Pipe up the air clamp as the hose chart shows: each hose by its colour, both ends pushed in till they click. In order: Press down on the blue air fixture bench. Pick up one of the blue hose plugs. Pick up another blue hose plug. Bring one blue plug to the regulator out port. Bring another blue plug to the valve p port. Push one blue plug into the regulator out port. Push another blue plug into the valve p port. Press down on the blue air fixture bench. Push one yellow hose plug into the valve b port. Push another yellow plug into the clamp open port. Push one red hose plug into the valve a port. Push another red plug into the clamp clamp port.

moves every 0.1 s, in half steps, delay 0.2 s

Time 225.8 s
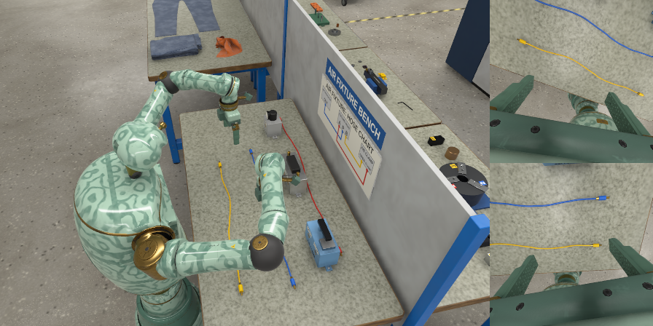C544 R514750448499600500537500407110e509699376 L480730531500600500537500407110e420692566

hold
B501503500
B503512500
L500500503 B506523500
B509535500
B511544501
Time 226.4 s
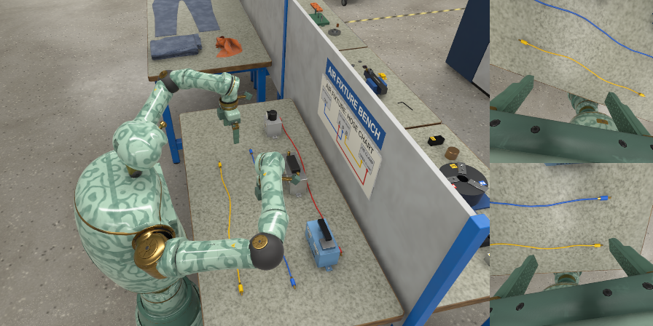C544 R514750450499600500537500407110e509699378 L480730533500600501537500407110e420692569

R498498504 B513552501
R497498500 B515558501
B516561500
B516562501
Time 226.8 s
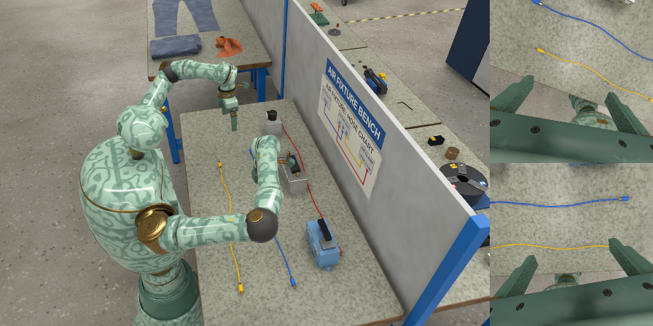C544 R512750472499600500537500407110e506699396 L477730555500600500537500407110e418692587

B515560501
B514555501
B512549500
B510541500
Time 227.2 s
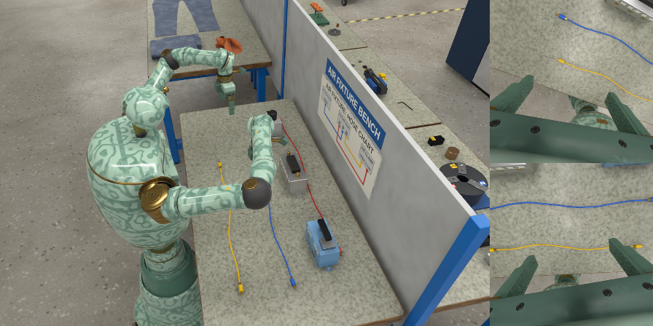C544 R508750499499600499537500407110e503699423 L474730582500600500537500407110e414692614

B508530501
B505518501
hold
hold
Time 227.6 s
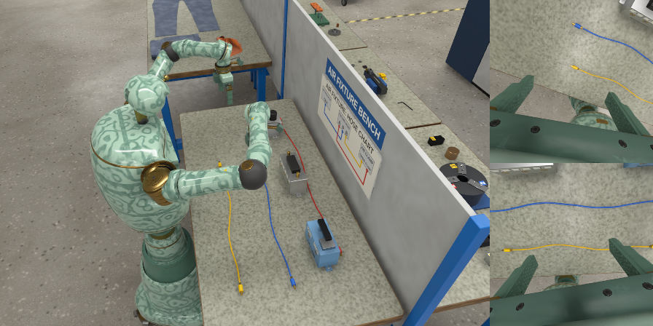C544 R506750516499600499537499407110e501699442 L472730599500600500537499407110e412692632

hold
hold
hold
hold
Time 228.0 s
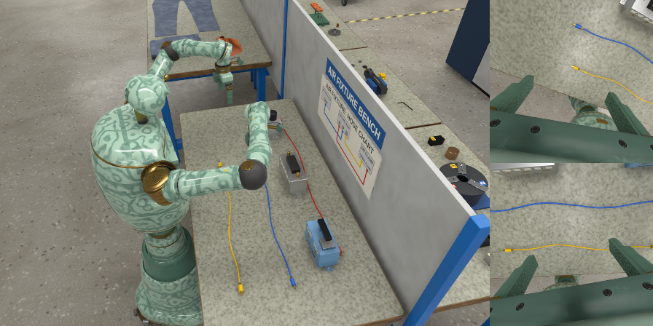C544 R506750515499600500537500407110e501699443 L472730598500600500537500407110e411692634

hold
hold
hold
hold
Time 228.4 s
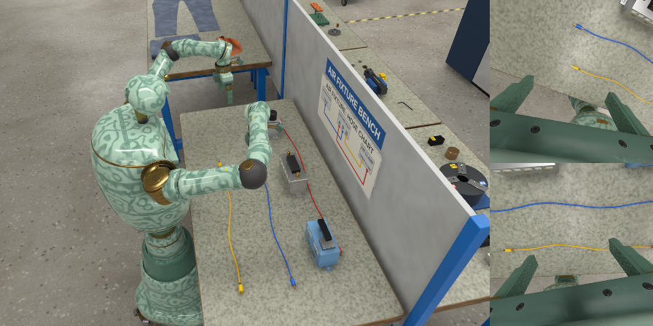C544 R506750516499600500537500407110e501699443 L472730598500600500537500407110e411692634

R507514478499510498460 L506520501502490499460
R517530451498522497460 L514540502503480498460
R525546428498534494460 L521558502506472498460
R529554416497542492463 L527570503508466497464
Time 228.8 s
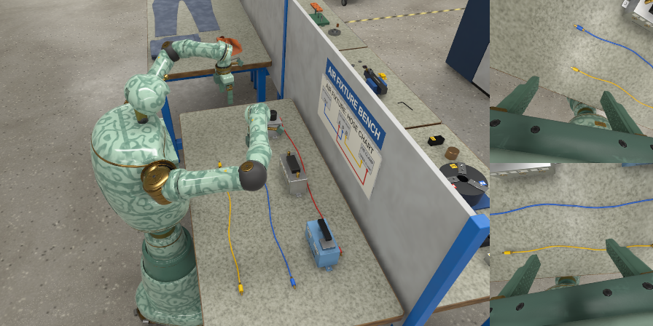C544 R507752513500600499533499405086e501699442 L473733599501600501542500409080e412692634

R531556412496544491500 L528576505508464494500
R531554412494546492500 L526576506508464494500
R528556412494546492500 L526576506508462494500
R531558412496546491500 L528576505508462494500
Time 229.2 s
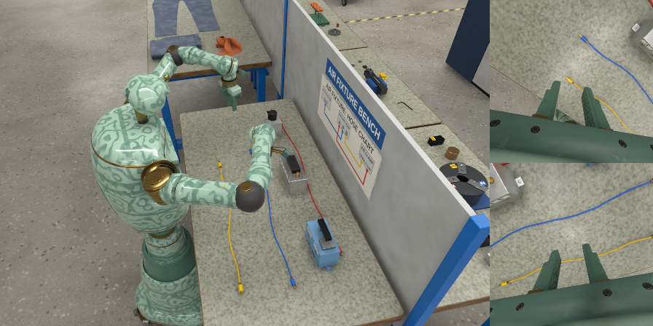C544 R514764495505600496502496400035e499706427 L478748600502600507563504423034e416697634

R531558412496546491500 L527574503508462494500
R530556410494548492500 L525576504508462494500
R530556410496548491500 L526576506507462495500e532536490
R529556413496548491500 L526574506507462495500
